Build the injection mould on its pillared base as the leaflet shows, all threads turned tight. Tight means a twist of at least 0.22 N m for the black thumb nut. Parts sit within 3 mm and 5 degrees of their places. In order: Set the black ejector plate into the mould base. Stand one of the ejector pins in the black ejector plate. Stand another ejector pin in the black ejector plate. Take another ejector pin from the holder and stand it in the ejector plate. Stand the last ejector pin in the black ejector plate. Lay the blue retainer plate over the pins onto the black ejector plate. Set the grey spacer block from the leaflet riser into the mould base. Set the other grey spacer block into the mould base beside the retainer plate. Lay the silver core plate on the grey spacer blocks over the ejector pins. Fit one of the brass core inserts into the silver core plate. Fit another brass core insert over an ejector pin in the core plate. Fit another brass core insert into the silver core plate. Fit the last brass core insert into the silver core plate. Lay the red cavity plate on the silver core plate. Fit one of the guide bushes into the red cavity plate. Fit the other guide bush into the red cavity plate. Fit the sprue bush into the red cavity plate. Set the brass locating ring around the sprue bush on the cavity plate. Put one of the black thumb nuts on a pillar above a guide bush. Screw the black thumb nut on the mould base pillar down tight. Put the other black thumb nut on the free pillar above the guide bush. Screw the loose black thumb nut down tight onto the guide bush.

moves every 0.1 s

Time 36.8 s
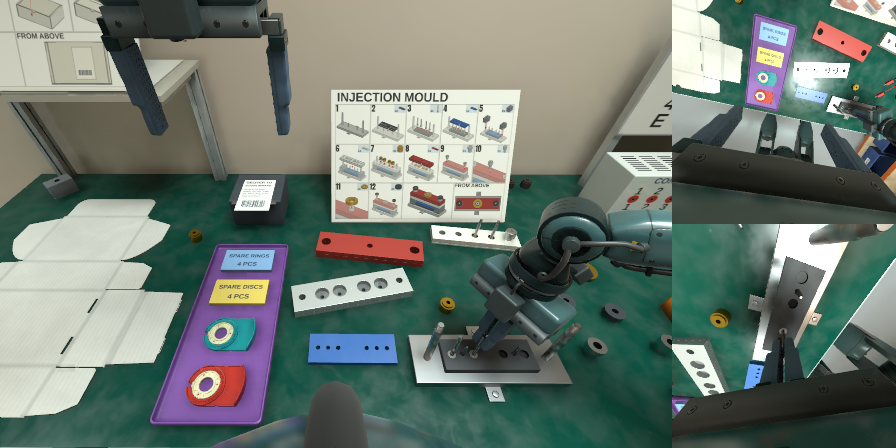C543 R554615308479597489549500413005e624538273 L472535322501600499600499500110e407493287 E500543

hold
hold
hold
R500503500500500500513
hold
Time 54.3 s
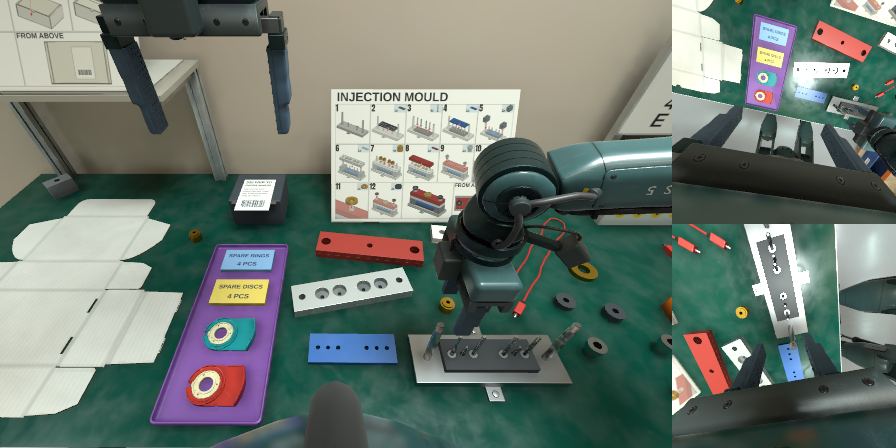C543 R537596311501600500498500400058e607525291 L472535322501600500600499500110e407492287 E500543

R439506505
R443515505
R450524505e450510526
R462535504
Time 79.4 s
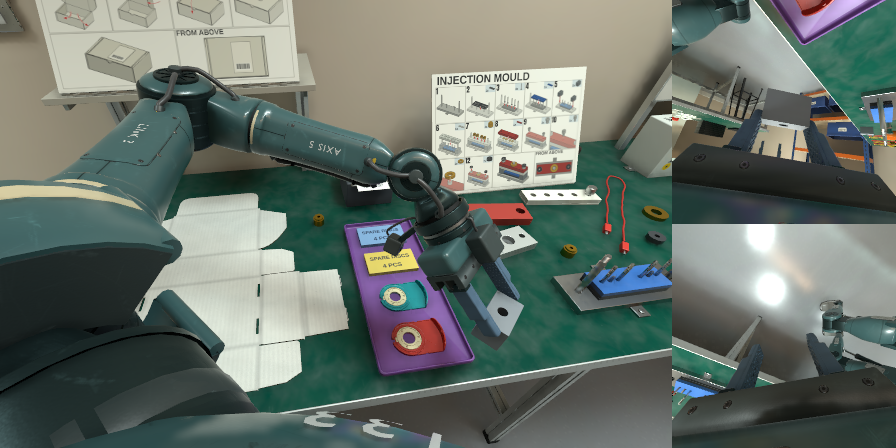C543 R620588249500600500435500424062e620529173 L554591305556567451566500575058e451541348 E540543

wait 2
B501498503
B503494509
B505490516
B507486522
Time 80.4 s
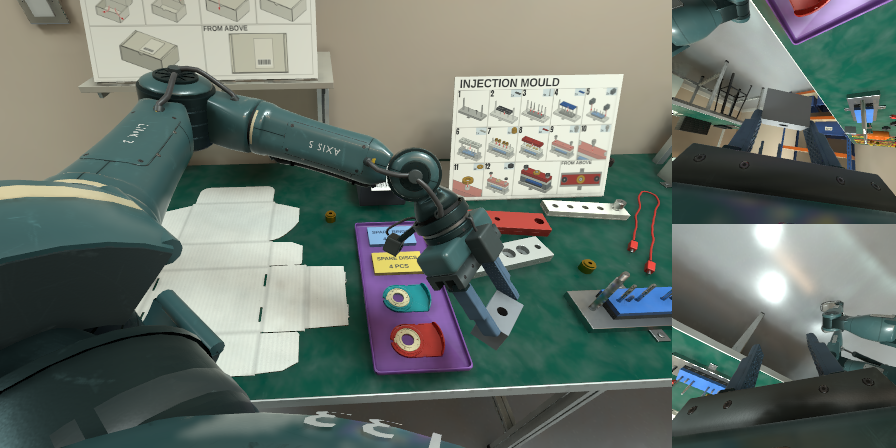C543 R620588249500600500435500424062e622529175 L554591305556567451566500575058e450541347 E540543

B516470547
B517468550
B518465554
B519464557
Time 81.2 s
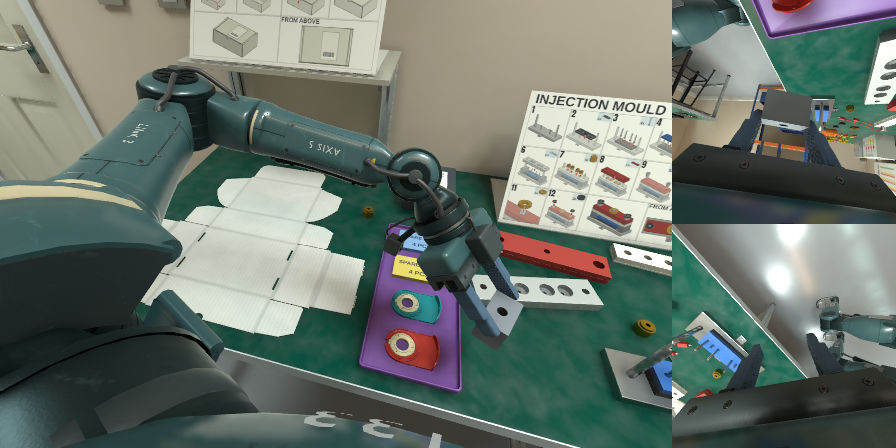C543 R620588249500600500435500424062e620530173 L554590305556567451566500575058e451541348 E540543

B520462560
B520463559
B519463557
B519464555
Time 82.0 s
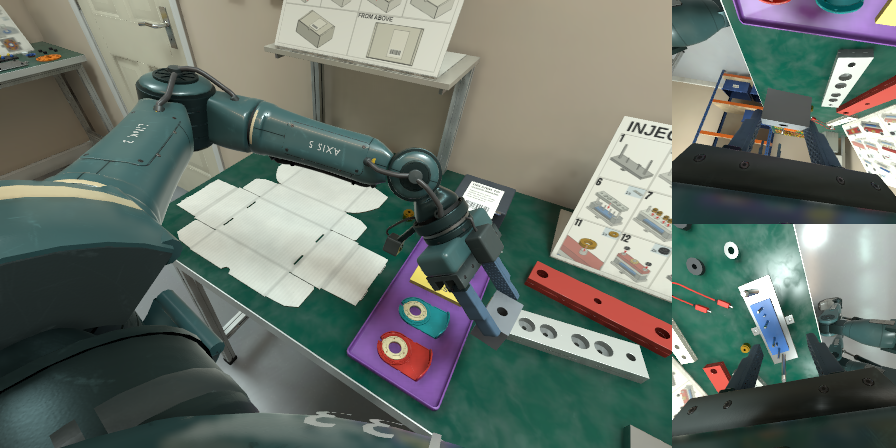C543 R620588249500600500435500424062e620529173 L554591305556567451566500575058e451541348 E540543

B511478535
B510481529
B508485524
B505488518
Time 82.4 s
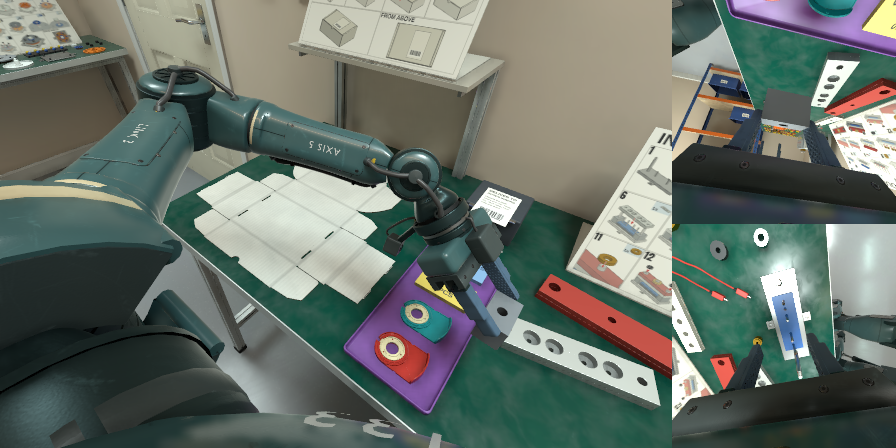C543 R620588249500600500435500424062e620529173 L554591305556567451566500575058e451541348 E540543

B503492512
hold
hold
hold
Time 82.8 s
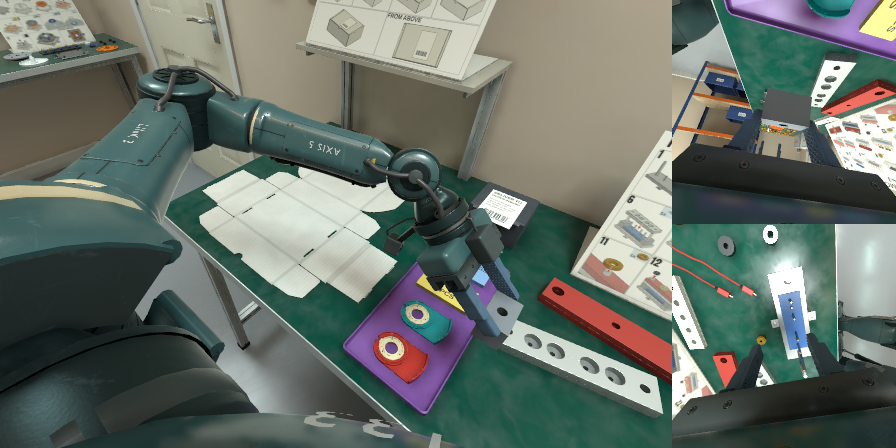C543 R620588249500600500435500424062e619529173 L554591305556567451566500575058e451541348 E540543

hold
hold
hold
E487500
E459500
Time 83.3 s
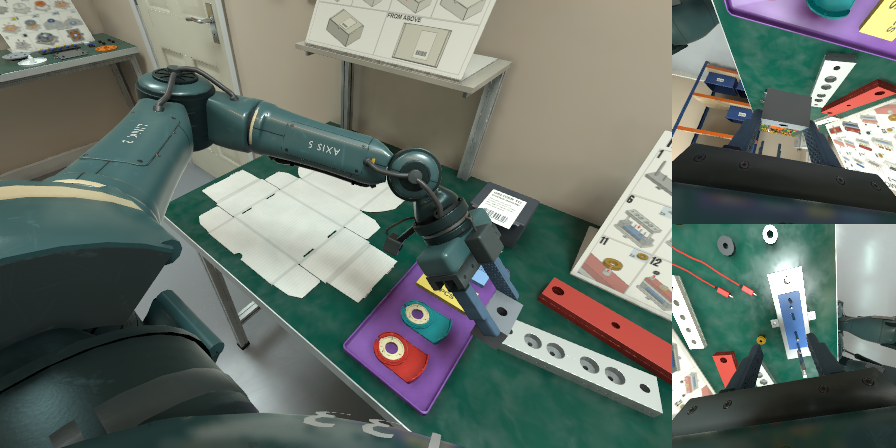C543 R620588250500600500436500423062e620529174 L553591305556567452565500576058e450541347 E539543

E425500
E396500
E382500
E386500
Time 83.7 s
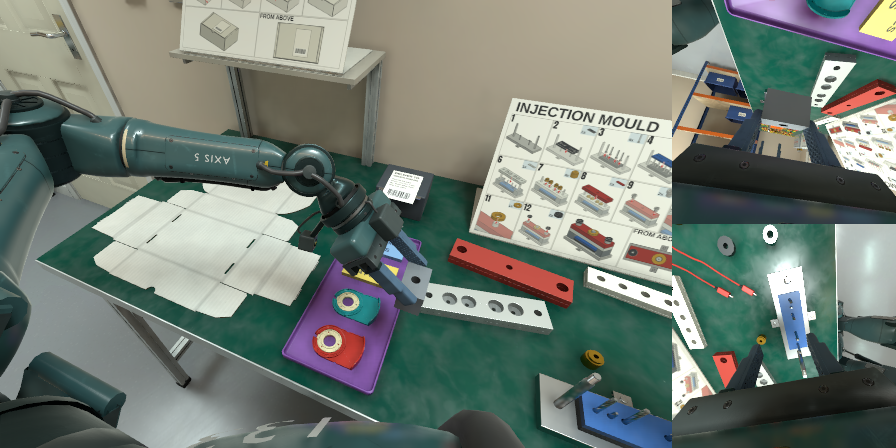C543 R605588292500600500467500406062e632529221 L523591320570567475534500594058e411541322 E519543

E408500
E443500
hold
hold
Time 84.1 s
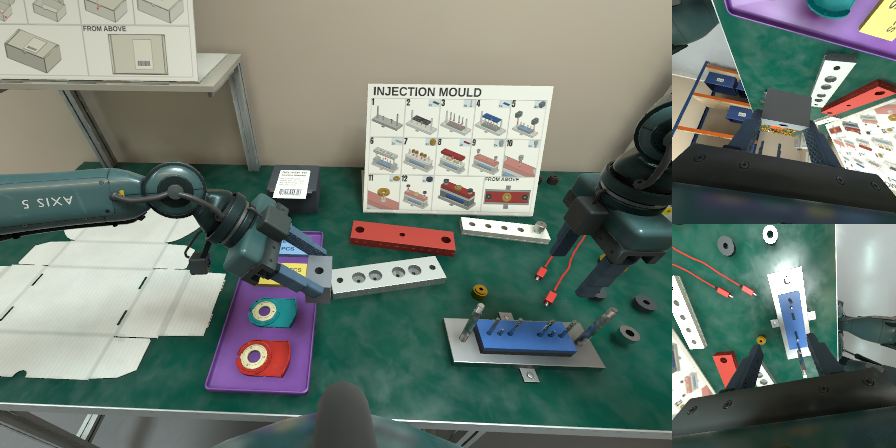C543 R580588321500600500498500400062e628529262 L494591323574567498503500600058e387541290 E501543

hold
hold
hold
hold
R500500509 L512499499
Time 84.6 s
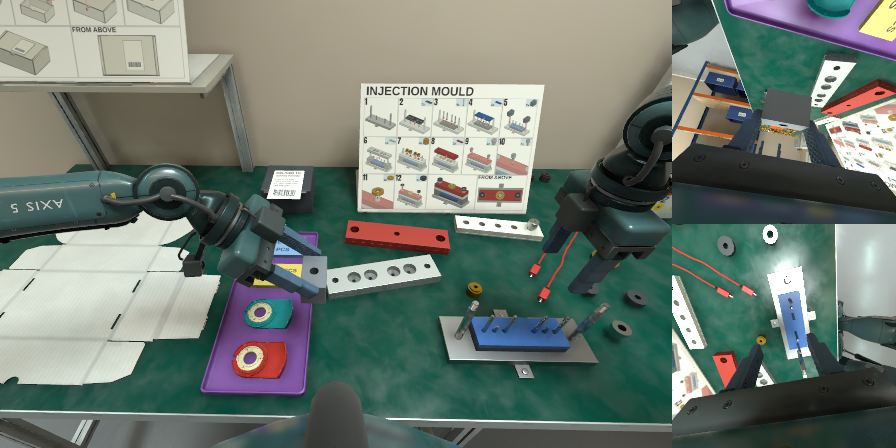C543 R579588322500600500499500400062e628529264 L493591323574567499502500600058e386541289 E500543

R500500520 L525499497
R501501531 L539500496
R501501536 L547499496
R501500531 L552499495e541490529
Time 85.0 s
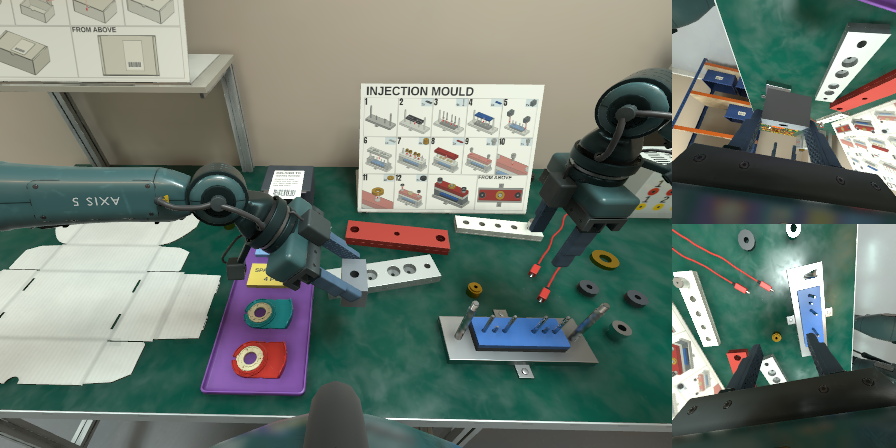C543 R580588335500600500499500400062e623528272 L510590321574567498502500600058e397540298 E500543

R501500522 L553498495e545489527
R501500512e495498508 L553498494e549490523
Re498496503 L550498495e548492519
L540498496
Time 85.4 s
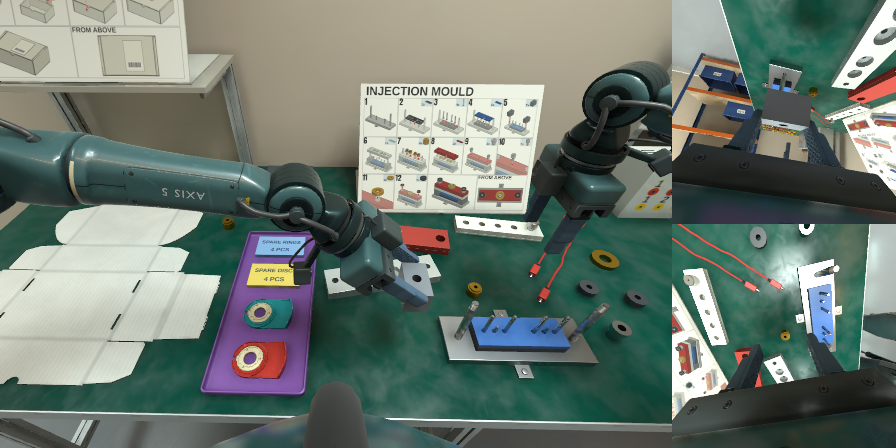C543 R580588339500600500499500400062e621527276 L531590318574567498502501600058e416536308 E500543

L528499497
L515499499
hold
hold
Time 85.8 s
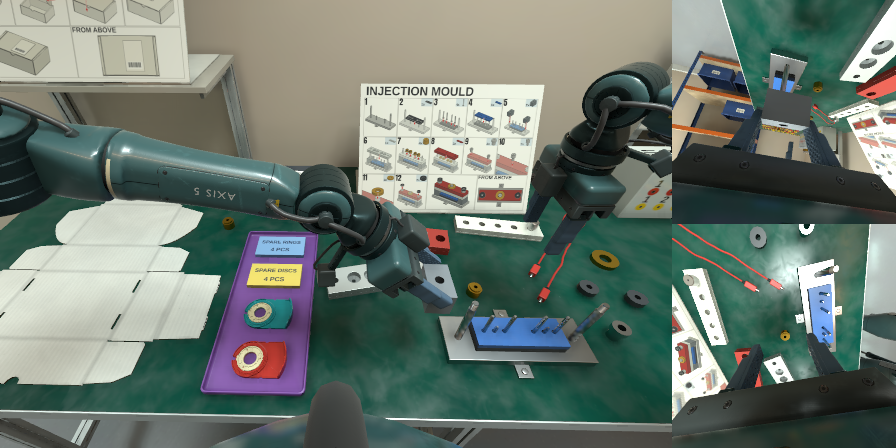C543 R580588339500600500499500400062e621527276 L537590318574567498502501600058e424535311 E500543

hold
hold
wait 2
L509500499
L519500498
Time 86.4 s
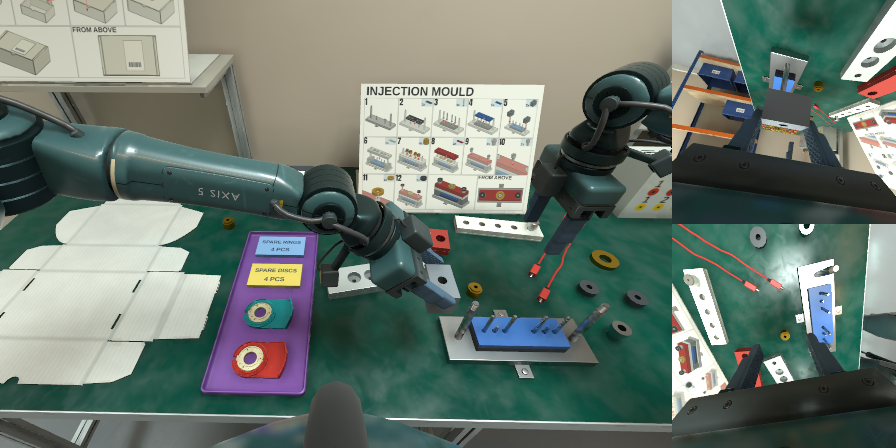C543 R580588339500600500499500400062e621527276 L539590318574567498502501600058e425535311 E500543

R500500500 L529500497
L532500497501500499500
L527502497
L520504497
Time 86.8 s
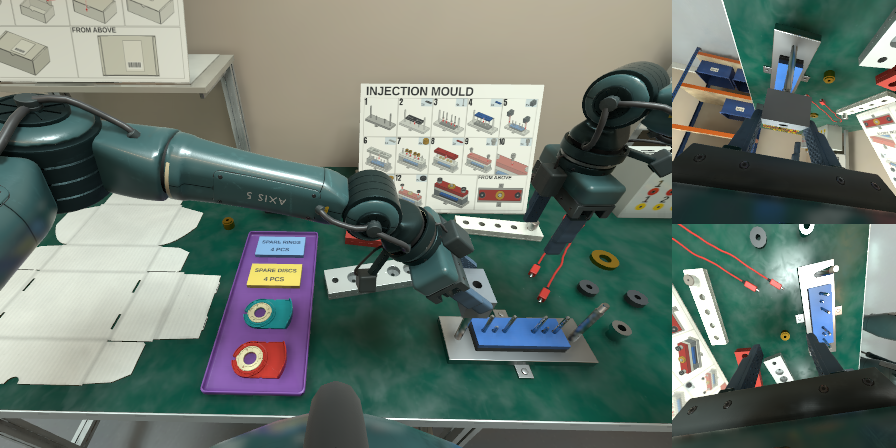C543 R580588339500600500499500400062e621527276 L551591316574567498502500600058e436536312 E500543

L512505499
L506506499
L501509500
L499514499
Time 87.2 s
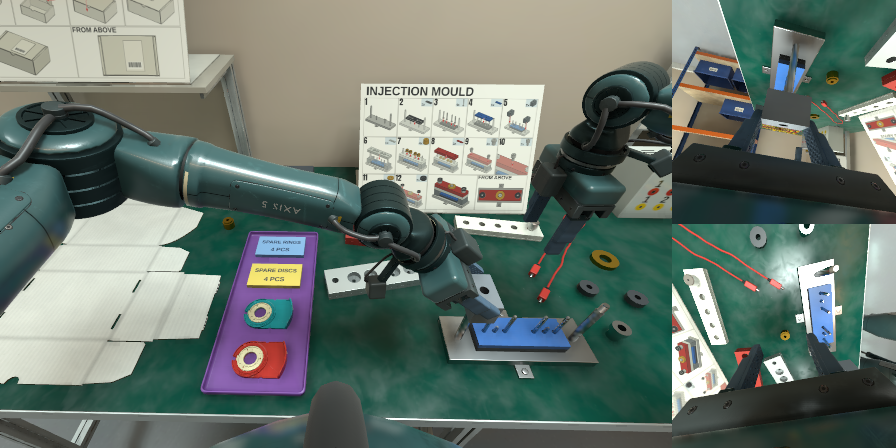C543 R580588339500600500499500400062e621527276 L553594316574567499502500600058e440537313 E500543

L499522500e502509500
L499529500
L499533500
L500533499
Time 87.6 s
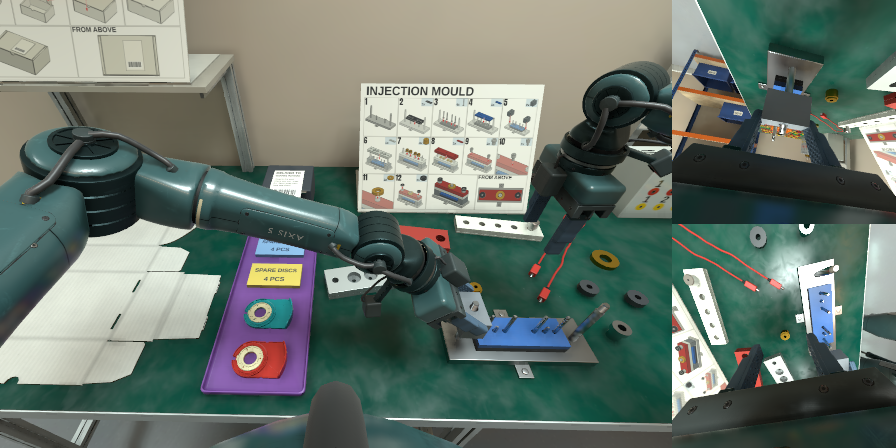C543 R580588339500600500499500400062e621527276 L553607316575566499502500600058e441543313 E500543

L500532499500501500500
L500529500
L500521500
L500513500
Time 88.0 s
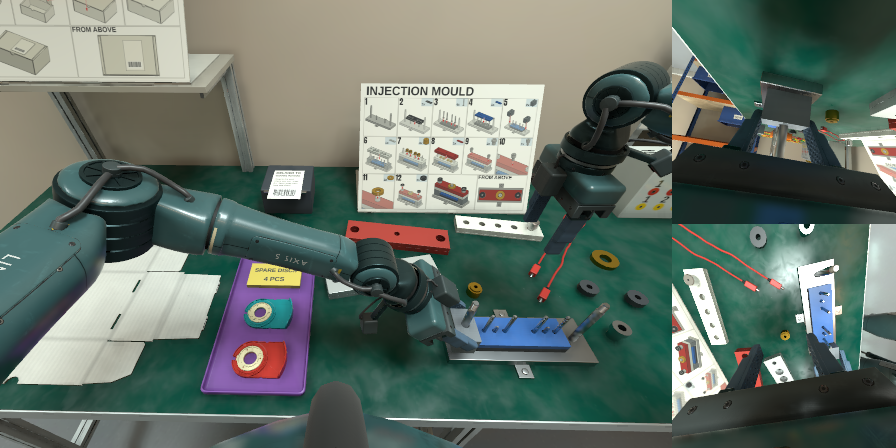C543 R580588339500600500499500400062e621527276 L553617316575566498503500600058e443551312 E500543

L500506500
hold
hold
L500504500500500501512
hold
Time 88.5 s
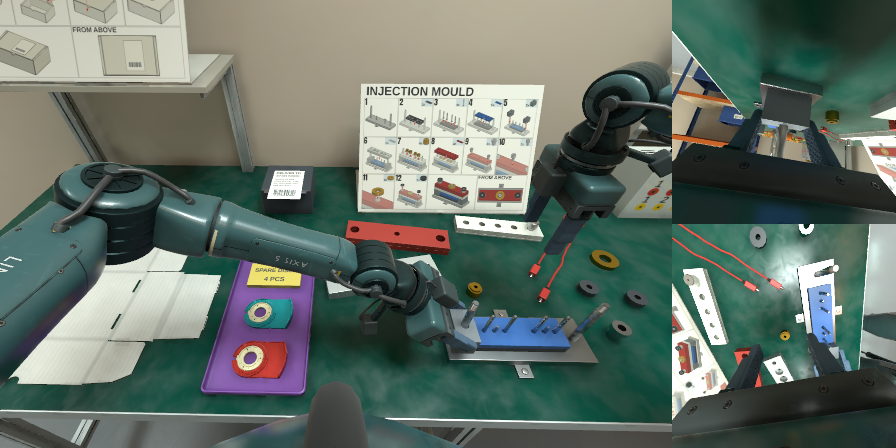C543 R580588339500600500499500400062e621527276 L553618316575566498503500600058e443552312 E500543

hold
hold
R505501497500500500514 L499494500
R514504491 L500483500
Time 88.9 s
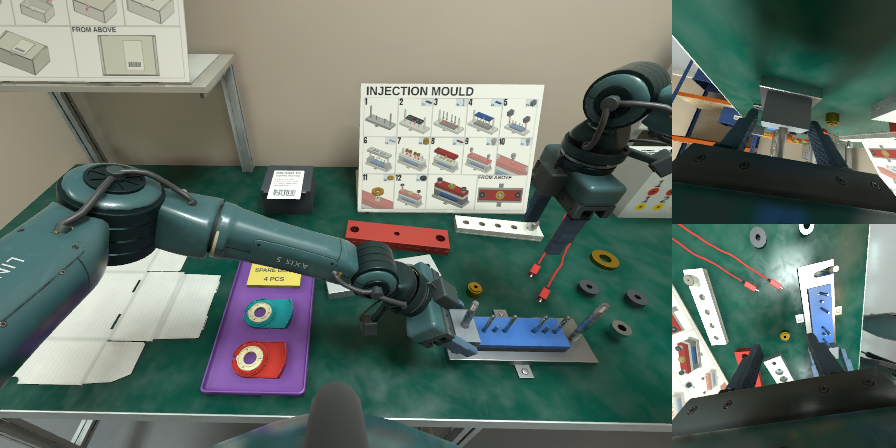C543 R580588339500600500499500400062e621527276 L553618316575566498503500600070e443552312 E500543

R526509483500501500500 L500474501
R537513476500502500500 L500469501e497476503
R545515471500503500500 L500468500e496477502
R549516468 L501467499
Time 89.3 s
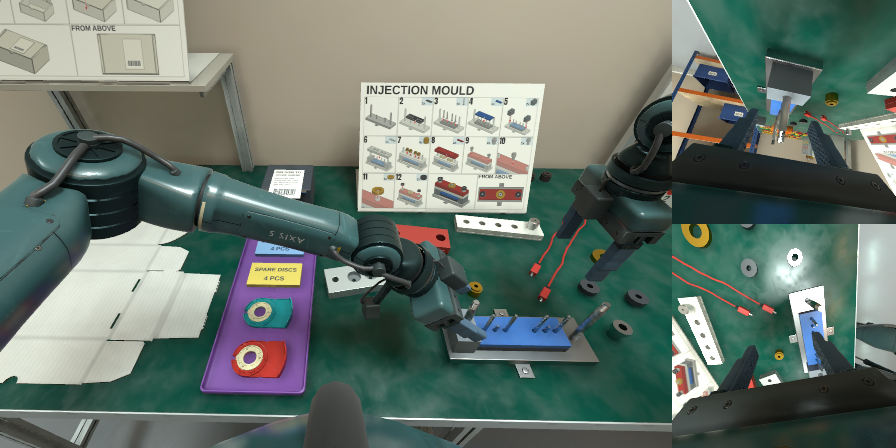C543 R595593330500600500497500400076e628532262 L553605316575566498503500600070e441543313 E500543

R550516467500502500500 L492471500500499502500
R549518467499503500500 L475478501500499504500
R549517468499503500500 L457486503500500507500
R549516468500503500500 L441494503500500510500
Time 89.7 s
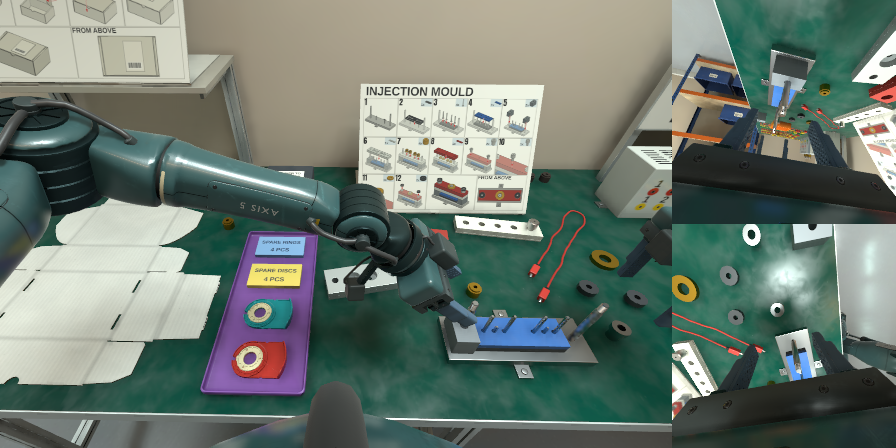C543 R616600316500600500493500400076e633538243 L544596316571571499502500600070e433535312 E500543

R550517468500503500500 L432499503500500512500
R550518467500503500500 L428502502499500513500
R547519469e498511469 L427503503499501513500e452486481
R544520471500501500500 L428503503500501514500
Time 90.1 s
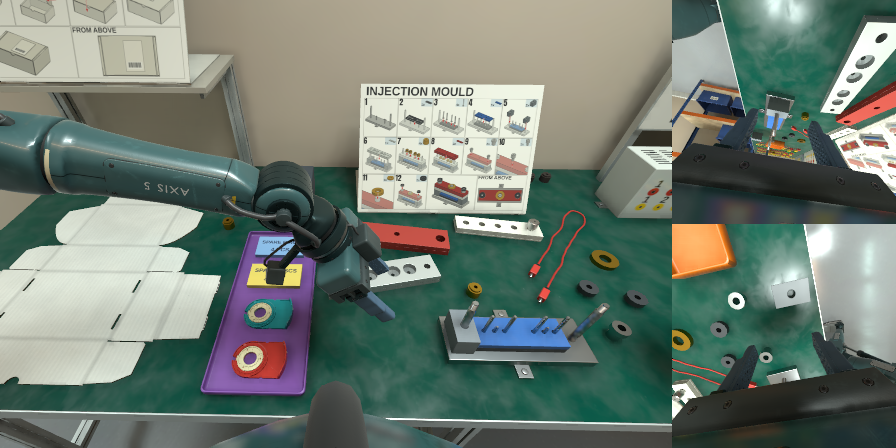C543 R636608303499600500489500401076e634542228 L515596318558582499502500600070e412529306 E500543

R536520477 L428503503500500515500
R525518484 L427503502499500515500
R513513492 L426503503499500515500
L427503503500500515500e467490471
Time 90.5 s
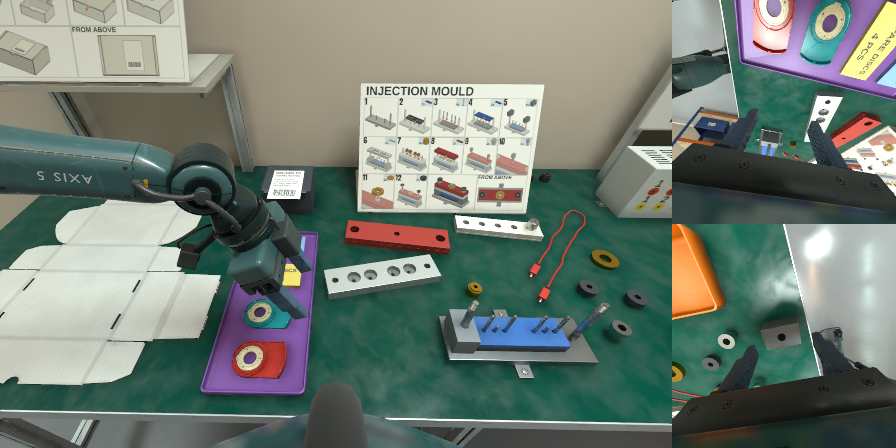C543 R648615296499600500489500401076e633543223 L485597319540592499502500600070e395525295 E500543

L427503503500500516500
L427502503500500515500
L426502503500500515500
L426502503500500514500e475501468
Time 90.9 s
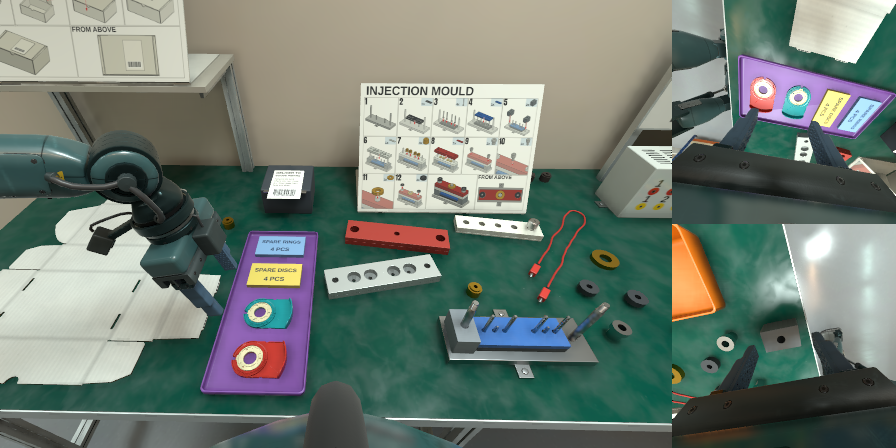C543 R648615296499600500489500401076e633543223 L455597321521598500502499600070e382524282 E500543

L428502502499500514500e478501469
L430501503499500513500e481505471
L439501502500500511500
L454501501500500508500
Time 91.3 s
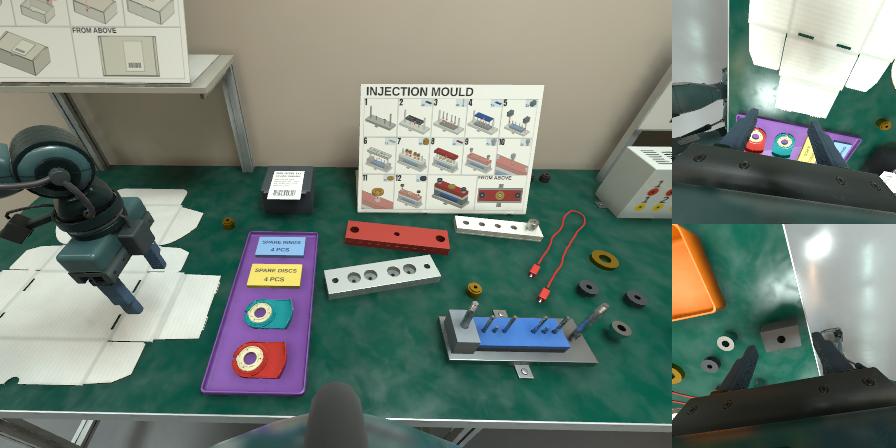C543 R648615296500600500489500401076e633543223 L427598322504600500502500600070e373526270 E500543

L472501501e494509489
L487501501
hold
L500500500500500501500
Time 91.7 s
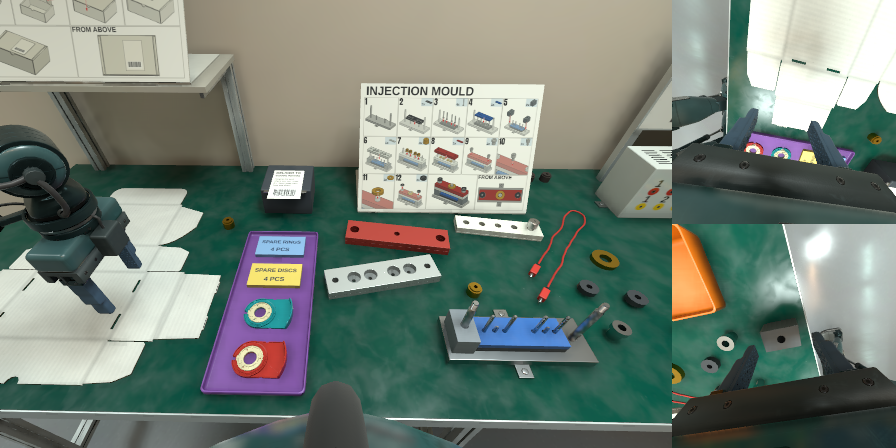C543 R648615296500600500489500401076e633543223 L419598322501600500502500600070e371528266 E500543

hold
hold
hold
R500510502500501500500
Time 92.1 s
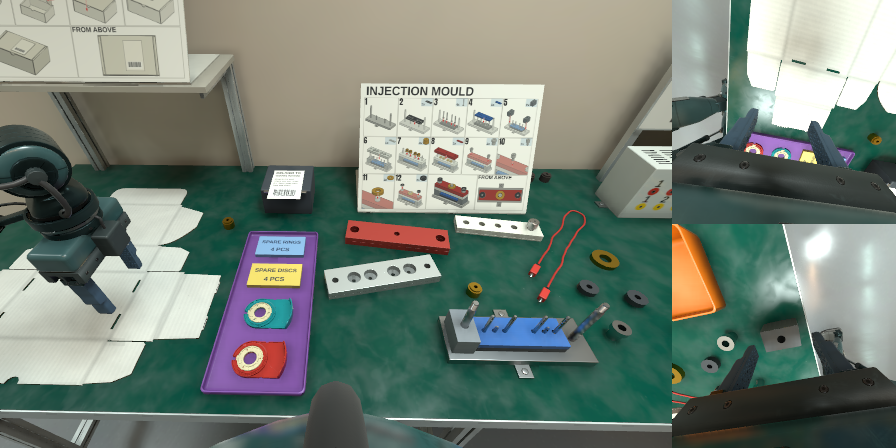C543 R648615296500600500489500401076e633543223 L420598322500600500502500600070e372528266 E500543

R501519504500502500500
R501523503
R500519501
R499511500
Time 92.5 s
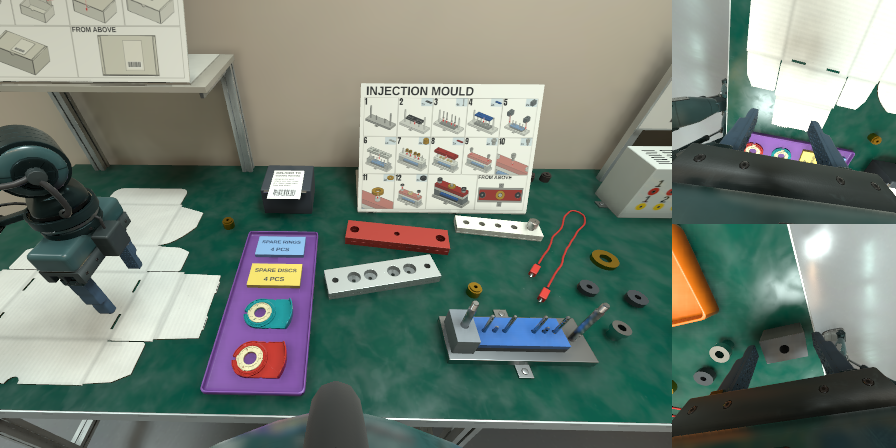C543 R648622297499600500487500401076e634543227 L420598322500600500502500600070e372528266 E500543

hold
R500500500
R501500499500500499460
R500500500500500500460
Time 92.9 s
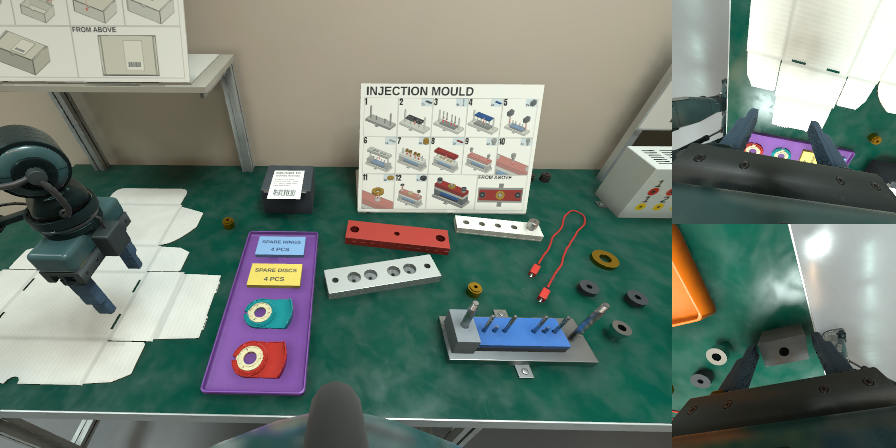C543 R648624297500600500487500401070e634542227 L420598322500600500502500600070e372528266 E500543

R500500500500500500460
R500500500500500500460
R500500500500500500490
R500500500500500500490
R500500500500500500490
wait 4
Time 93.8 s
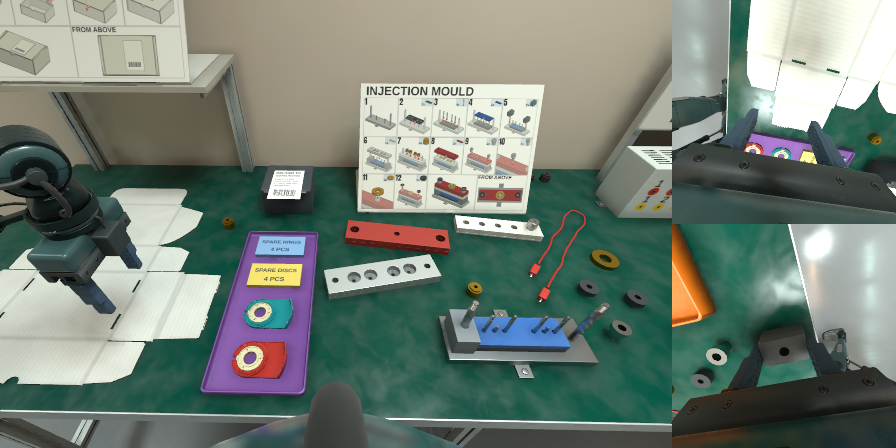C543 R648624297500600500487500401058e634542227 L420598322500600500502500600070e372528266 E500543

R500490500
R499478501
R492463504500499500500
R483455507500498500500e499503494
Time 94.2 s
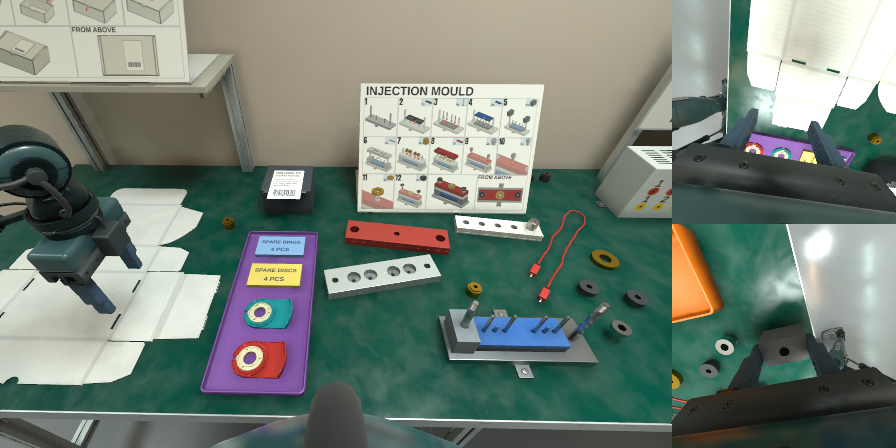C543 R647616297500600500488500401058e633543225 L419598322500600500502500600070e372528266 E500543

R471455511500497500500e500502501
R462460516500497500500e501499508
R454467519500497500500e502496516
R450473521500497500500
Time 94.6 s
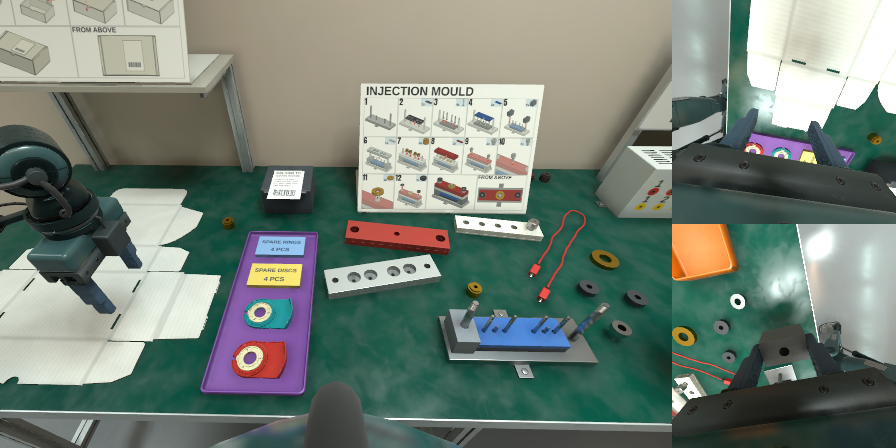C543 R635601302500600501491501400058e634543227 L420598322500600500502500600070e372528266 E500543

R448478521500496500500
R447481521
R448485520500498500500
R452488519500498500500
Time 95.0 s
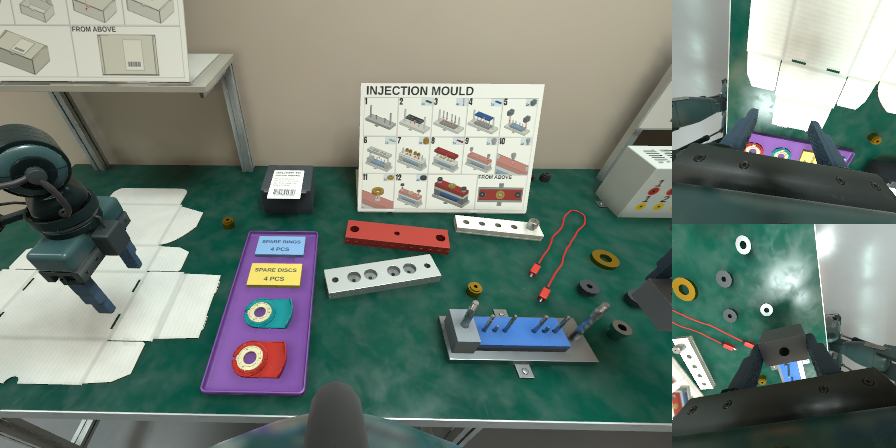C543 R610591312500600501496501400058e634538240 L420598322500600500502500600070e372528266 E500543

R465497514
R478503509
R490505504e498496508 L500500500
Re499496502
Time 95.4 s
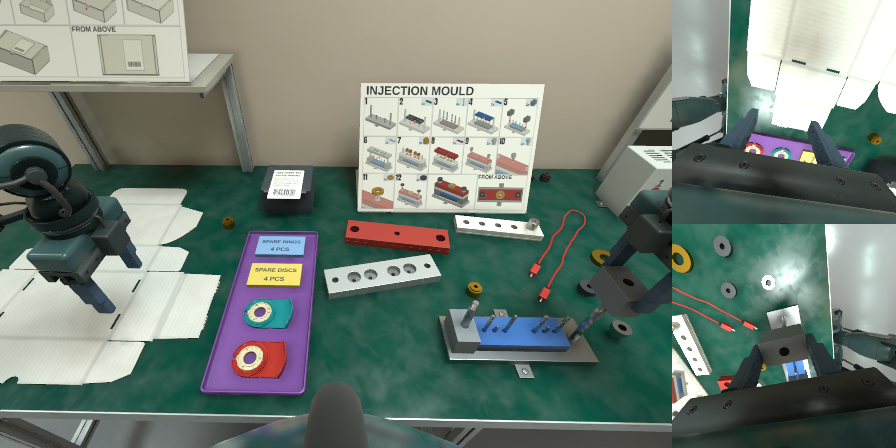C543 R599591316500600500497500400058e633536248 L419598322500600500502500600070e372528266 E500543

hold
hold
hold
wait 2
R500503500
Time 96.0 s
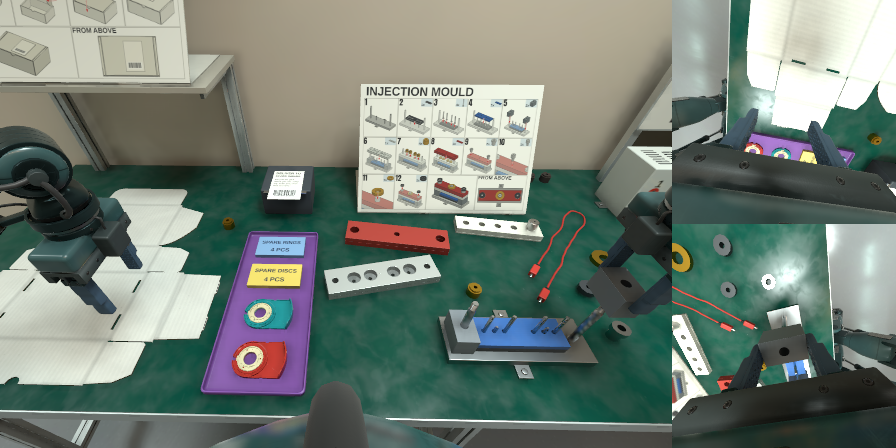C543 R599592316500600501497501400058e633536248 L419598322500600500502500600070e372528266 E500543

R500507499
R501508499
R502507499
R502510499
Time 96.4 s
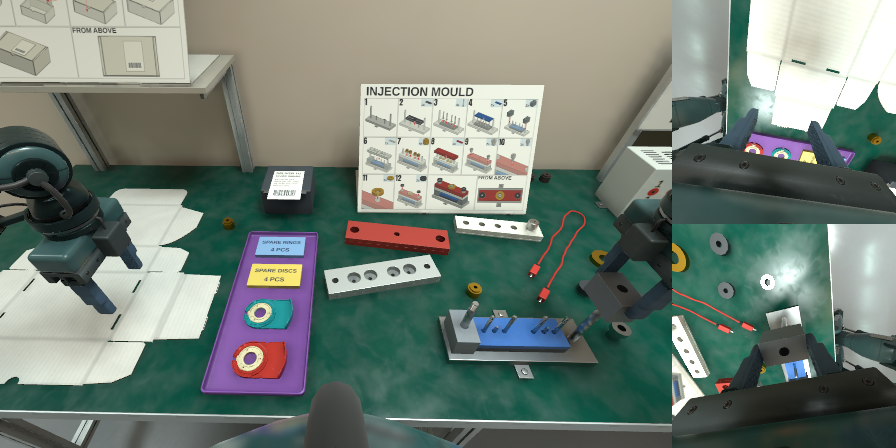C543 R599595316500600501497501400058e633536248 L419598322500600500502500600070e372528266 E500543

R500514500
R499522500
R500529500
R501532500
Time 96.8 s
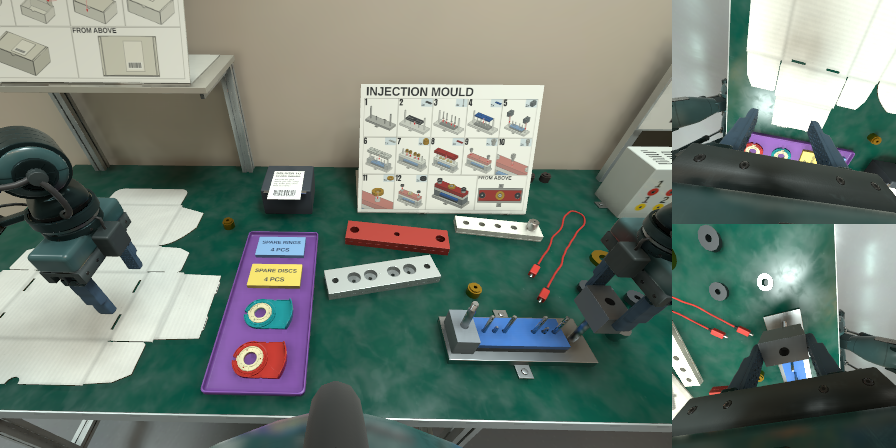C543 R599602316500600500497500400058e633538249 L419598322500600500502500600070e372528266 E500543

R500532500
R500531500
R500529500
R500521500
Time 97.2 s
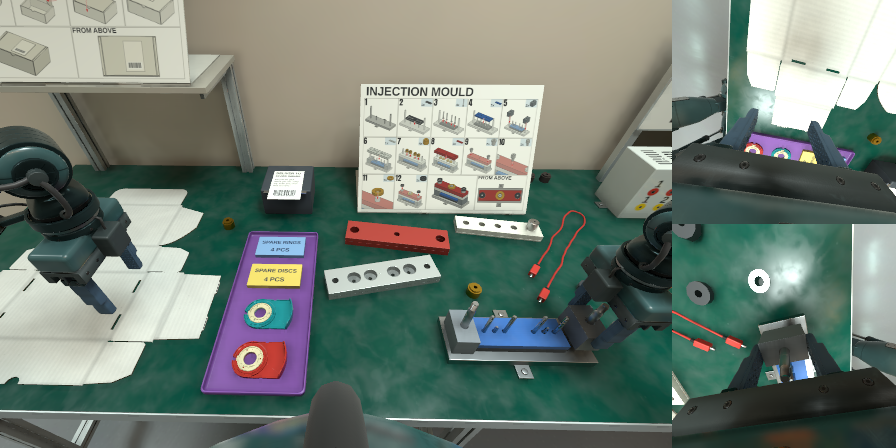C543 R599617316500600500497500400058e632539252 L419598322500600500502500600070e372528266 E500543

R500512500
R500505500
hold
hold
